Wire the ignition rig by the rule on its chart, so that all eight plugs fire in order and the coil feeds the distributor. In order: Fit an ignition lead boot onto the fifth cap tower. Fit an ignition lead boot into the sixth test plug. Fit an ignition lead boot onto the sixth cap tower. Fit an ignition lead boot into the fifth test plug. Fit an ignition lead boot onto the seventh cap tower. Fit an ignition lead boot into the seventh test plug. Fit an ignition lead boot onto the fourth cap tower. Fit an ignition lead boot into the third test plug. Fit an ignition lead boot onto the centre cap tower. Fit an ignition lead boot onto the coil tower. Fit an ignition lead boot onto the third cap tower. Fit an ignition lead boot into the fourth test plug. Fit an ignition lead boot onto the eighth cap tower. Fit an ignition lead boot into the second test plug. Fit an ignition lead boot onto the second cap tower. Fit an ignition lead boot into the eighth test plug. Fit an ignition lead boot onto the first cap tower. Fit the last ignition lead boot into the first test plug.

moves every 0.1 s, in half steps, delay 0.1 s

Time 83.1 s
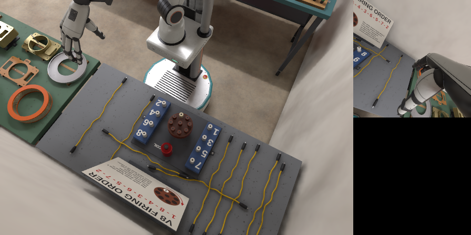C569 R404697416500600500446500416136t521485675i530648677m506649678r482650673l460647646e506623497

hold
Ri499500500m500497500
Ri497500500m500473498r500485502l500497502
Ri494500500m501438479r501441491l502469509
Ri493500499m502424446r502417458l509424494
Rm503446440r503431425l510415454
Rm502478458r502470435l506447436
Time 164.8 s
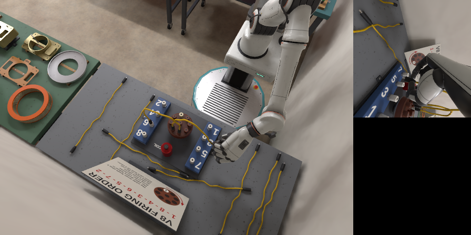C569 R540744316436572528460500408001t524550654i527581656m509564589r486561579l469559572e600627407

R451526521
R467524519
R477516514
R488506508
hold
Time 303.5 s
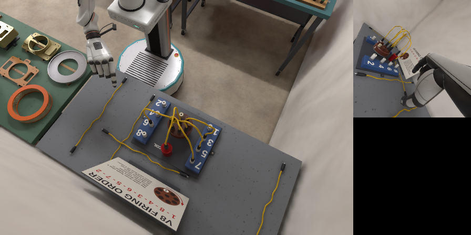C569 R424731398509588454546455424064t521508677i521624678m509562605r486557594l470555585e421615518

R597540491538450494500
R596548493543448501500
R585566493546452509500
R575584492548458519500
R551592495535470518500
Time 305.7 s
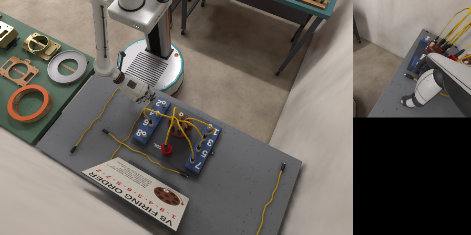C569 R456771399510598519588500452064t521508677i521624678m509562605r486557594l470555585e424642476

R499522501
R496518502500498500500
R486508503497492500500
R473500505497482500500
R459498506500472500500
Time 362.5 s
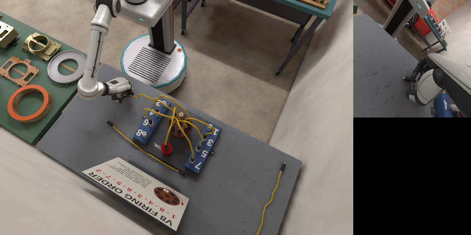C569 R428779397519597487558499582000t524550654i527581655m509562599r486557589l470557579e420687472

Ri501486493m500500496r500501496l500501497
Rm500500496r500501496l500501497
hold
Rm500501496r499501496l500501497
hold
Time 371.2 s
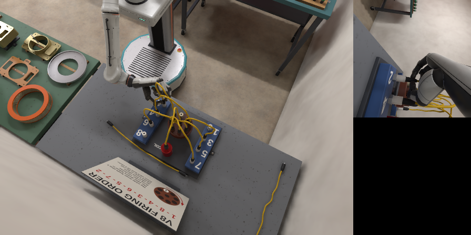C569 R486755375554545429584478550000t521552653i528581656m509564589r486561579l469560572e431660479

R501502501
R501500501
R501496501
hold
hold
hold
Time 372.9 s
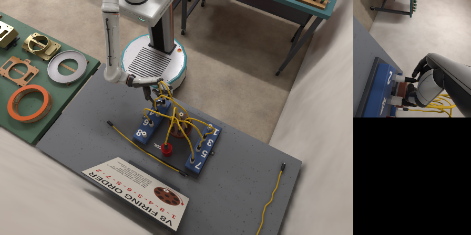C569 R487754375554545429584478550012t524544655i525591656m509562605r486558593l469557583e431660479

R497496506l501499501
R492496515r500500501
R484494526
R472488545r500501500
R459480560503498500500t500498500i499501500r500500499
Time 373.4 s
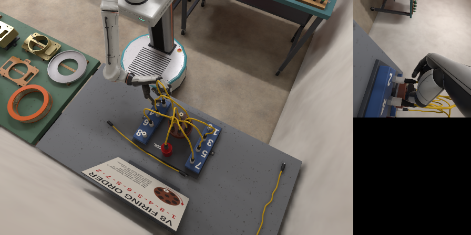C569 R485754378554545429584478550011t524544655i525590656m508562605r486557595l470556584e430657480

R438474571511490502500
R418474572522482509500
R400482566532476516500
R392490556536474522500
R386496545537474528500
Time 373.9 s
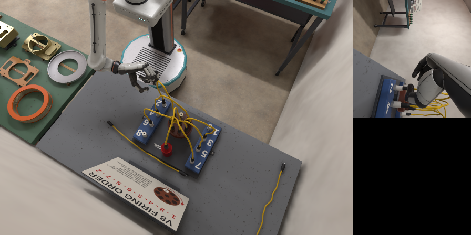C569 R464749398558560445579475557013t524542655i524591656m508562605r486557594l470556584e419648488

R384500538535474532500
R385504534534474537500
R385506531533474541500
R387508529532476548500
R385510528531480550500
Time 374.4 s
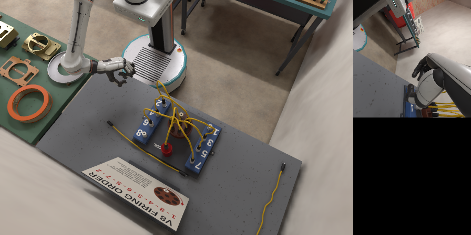C569 R432751409543588481570480568013t524542655i524591656m508562605r486557594l470556584e413657484

R388512528529484551500
R388514528529486551500
R389516526529488551500
R391518525528488553500
R405516521523490546500
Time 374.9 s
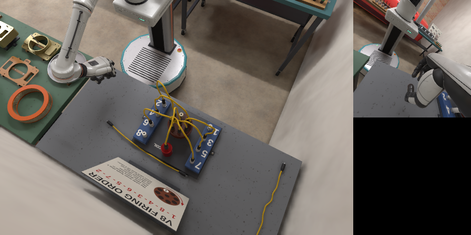C569 R402755417506600508566490574013t524542655i524591656m508562605r486557594l470556584e411669479

R424512518519492539500
R447508514511494529500
R466506507507496520500
R483502504
hold
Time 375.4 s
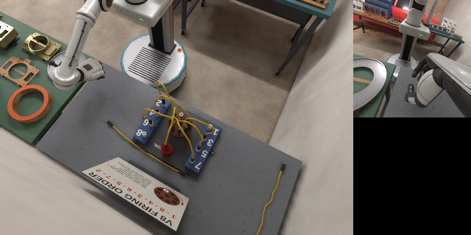C569 R382758421475595522563498578013t524542655i524591656m508562605r486557594l470556584e411681475

hold
hold
hold
hold
hold
R502500504
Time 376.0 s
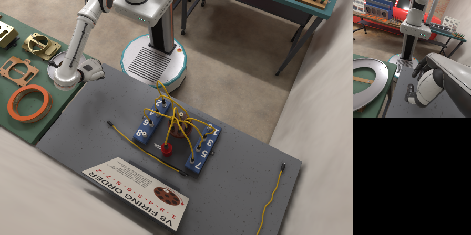C569 R381758421474594522562499578013t524542655i524591656m508562605r486557594l470556584e411682475

hold
hold
hold
B502502500
B506508500
B513518500
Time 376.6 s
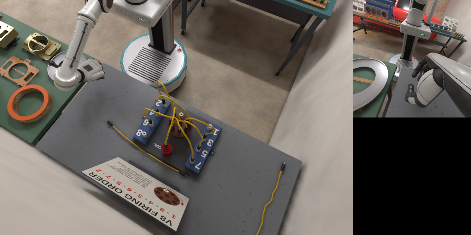C569 R382759421474594522562499578013t524542655i524591656m508562605r486557594l470556584e412682475

B520527500
B526535501
B530542501
B534547500
B536550500
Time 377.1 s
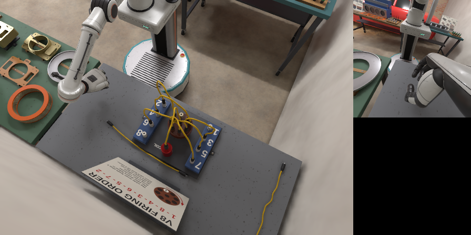C569 R392759400474594522562499578013t524542655i524591656m508562605r486557594l470556584e423682451

B538552501
B537552501
B537551501
B534547501
B530541501
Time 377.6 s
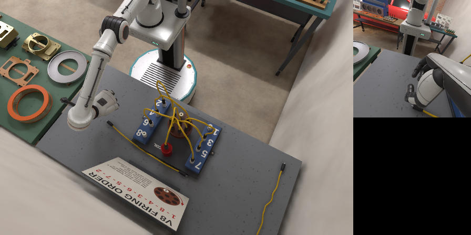C569 R408759368474594522562499578013t524542655i524591656m508562605r486557594l470556584e439682421

B526536500
B520528500
B514519500
B507509500
hold
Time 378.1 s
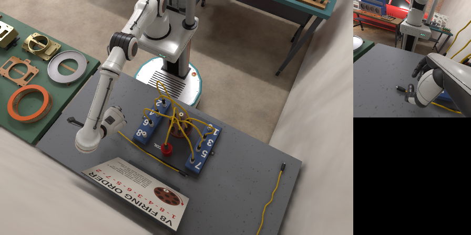C569 R416759352474594522562499578013t524542655i524591656m508562605r486557594l470556584e446682407

hold
R500496506499506499500
R499496504499516499500
R495492506497526500500
R490494508496530502500
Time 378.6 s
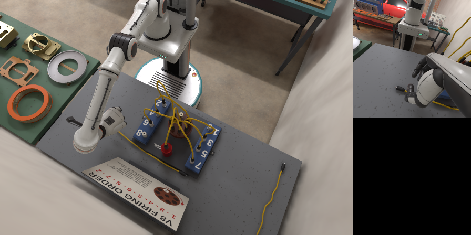C569 R416758352475594523566499575013t524542655i524591656m508562605r486557594l470556584e445682406

R488516508500500500500
R486544509504468498500
R489568509503470500500
R489574509
R491560510500496500500
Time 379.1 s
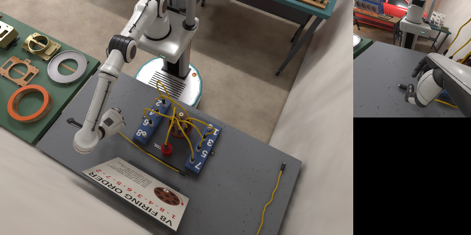C569 R413768354474594523563499577013t524542655i524591656m508562605r486557594l470556584e444687406

R495536506
R499514501
hold
hold
hold
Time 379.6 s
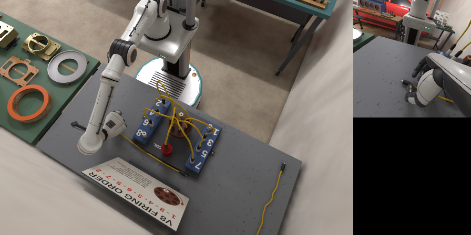C569 R412776354474594522563499578013t524542655i524591656m508562605r486557594l470556584e443690405

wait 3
R501498501
hold
R500498503
hold
R499500504
R499510504
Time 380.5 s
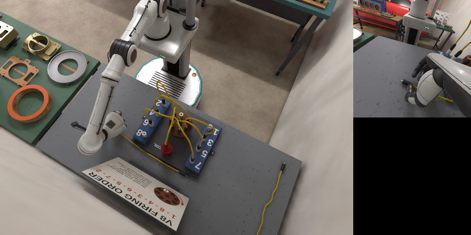C569 R412776354474594522563499578013t524542655i524591656m508562605r486557594l470556584e443690405

R499520504
R497524503
R496524504
R497520506
R499512504
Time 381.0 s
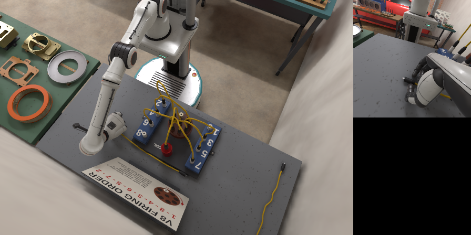C569 R411782355474594523563498578013t524542655i524591656m508562605r486557594l470556584e443695405

R499504501
hold
hold
Rt500503501i500498501
Rt500505501i501496501
Ri501496500
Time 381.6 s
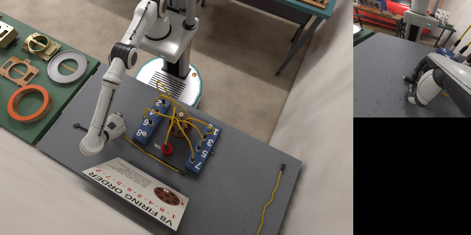C569 R411783354474594522563499578009t525545655i525589656m508562605r486557594l470556584e443695405

Ri500495500
Rt500502500i500495500
Ri500495500
Rt499502500i500495500
Rt499498500i499500500
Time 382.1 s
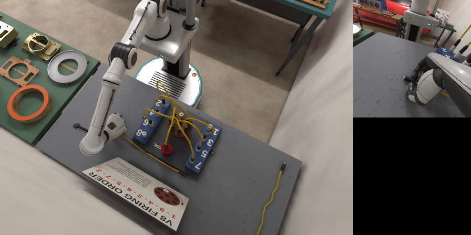C569 R411783354474594522563499578003t525549654i526584656m508562605r486557594l470556584e443696405

Rt500504498i501495498m501500498r500501498l500500499
Rt501510495i502490494m501500495r500500496l501500496
Rt502515493i503486492r500500496
Rt501514494i502487493m500500495r500500496l501501496
Rt501510497i502490496m500500496r500500496l501501496
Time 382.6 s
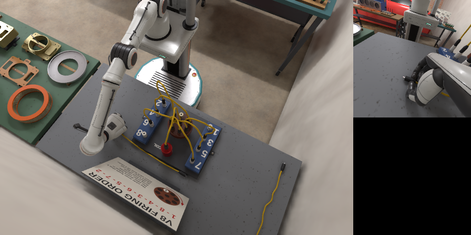C569 R411783354474594522563499578000t525550653i526581655m509562600r486557590l470556581e443696405

Rt500505499i501494498m500500496r500500496
Rm500500496r500501496l500501497
Rt500508497i501491496m500500496r500501496l500501497
Rt501510496i502489495m500500496r499501496l500501497
Rt501512495i502488494m500501496r499501497l500501497
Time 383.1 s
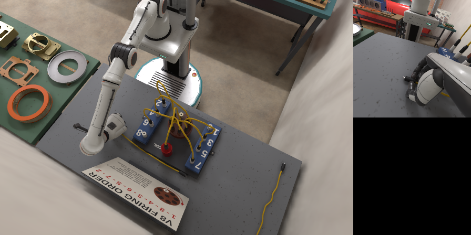C569 R411783354474594522563499578000t525550653i526582656m509562593r486558583l470558575e443696405

Rt501513494i502487493r499501497
Rt502514494i503486493m500502498r500502498l500501498
Rt502515494i503485493
Rm500501499r500502499
hold
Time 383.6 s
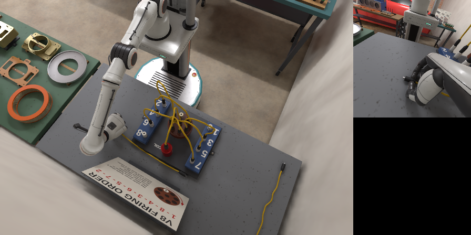C569 R411783354474594522563499578001t525551653i526581656m509564590r486559580l469559572e443696405

R499496504
R499488504
R499476504499502501500t501513494i502487493r499501499
R499468510499512501500t501509497i501491496m500500499r499502499l500501500
R499468518499524499500t501506498i501494497
R496474529500542497500i501493496
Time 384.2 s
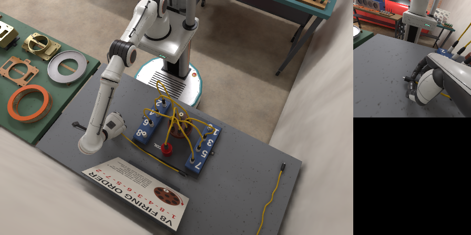C569 R411778356475594523567500574001t525550654i526581656m509564589r485561579l469560572e441688406

R493478537501556499500t501509496i502491495
R495484538501558499500t501511495i502489494l501499500
R497486536499552499500t501513494i502488494
R497488527499540499500t502514494i503487493m500500501
R497490519500524497500t502515493i503485492
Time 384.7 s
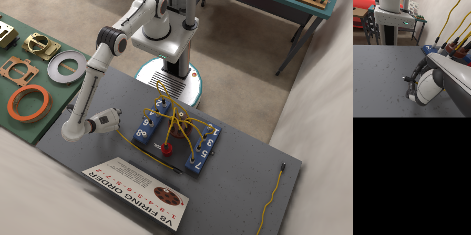C569 R411773364488594532594500535001t525550654i526581656m509564588r485562579l469559572e432675413

R499496510500512497500
Rt502513494i501487493
Rt502509497i501491496m500500499
Rt501506498i501494497
hold
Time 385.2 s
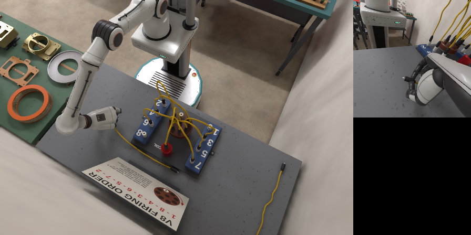C569 R411773366492594533596499527001t525550654i526581656m509564589r485562579l469559572e431674414

B494498500
B483494500
B471489500
B461484500
B453481500
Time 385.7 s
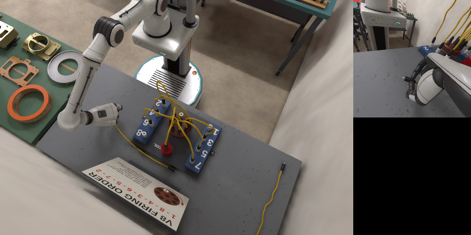C569 R412773375492594533596499528001t524550654i526582656m509564588r485562579l469559572e432674427

B446478500
B442477500
R500498503 B442477499
B444478499
B448479500
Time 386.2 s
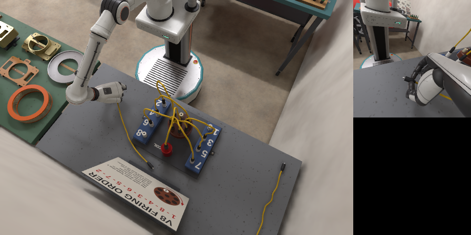C569 R415773405492594533596499527001t524550654i526582656m509564588r485562579l469559572e435674453

B455482500
B463485500
B474490500
B487495500
hold
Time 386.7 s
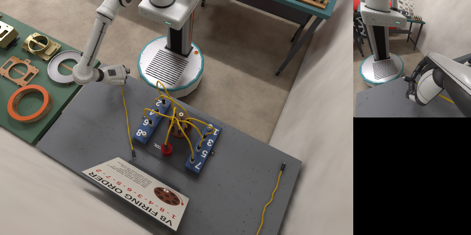C569 R417773429492594533596499527001t524550654i526582656m509564588r485562579l469559572e437674477

hold
hold
hold
Rt502507497m500500501
hold
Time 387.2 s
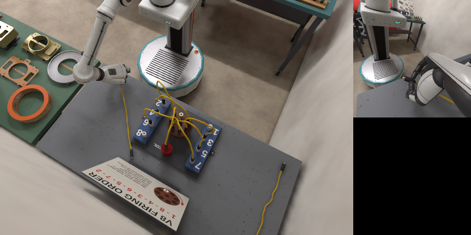C569 R417773430492594533596499527001t524550654i526582656m509564588r485562579l469559572e437674478

R500496503
R500486503
R503470503499500499500
R512448508500504492500
R523428516499508483500i501493497
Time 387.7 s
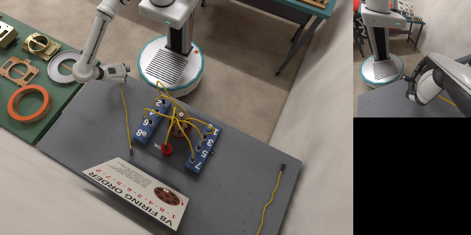C569 R418768430493594533596498527002t525550654i526582656m509564589r485562579l469559572e438670479

R538412527496510469500t502509496i502491496
R555400534494514456500t502511495i502490495
R564400537489516447500t501513494i502488494
R568406535483518438500t501514493i502487493
R572412531471520431500t502516492i503485492
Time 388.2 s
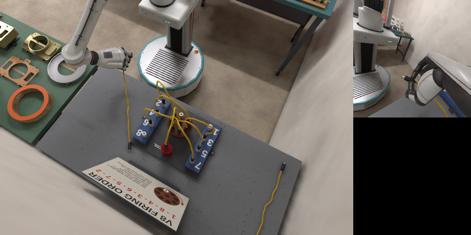C569 R433743436529593523592466519001t526550654i526581656m509564589r485562579l469559572e436651491

R575418522461524424500t502515493
R567426507453532427500
R559432492447540430500
R547426478446550437500
R537418466448558444500
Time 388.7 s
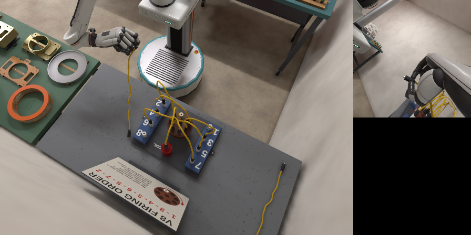C569 R454720435578556471562425521001t526550654i526581656m509564589r485562579l469559572e435640503

R527404462460560452500
R522394461473558459500
R521386465484550464500
R521380468491544465500
R518376468496542466500
